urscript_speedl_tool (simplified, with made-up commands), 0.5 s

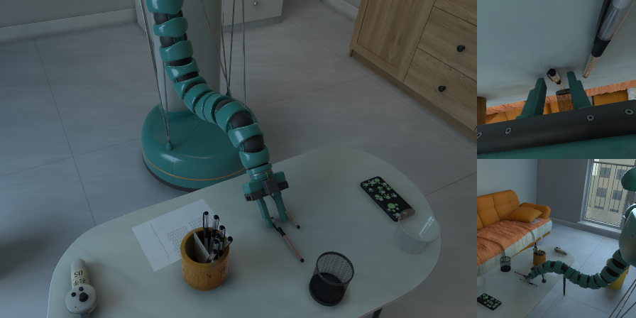R 141 819 651, 34 68 -65, 88 0 47, 34. Camera 837, 3 68 73, 100 -5 0

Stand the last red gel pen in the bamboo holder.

speedl(in_tool([0.002, 0.002, 0.002, 0.01, 0.01, 0.00]), a=5)
rq_move(234)
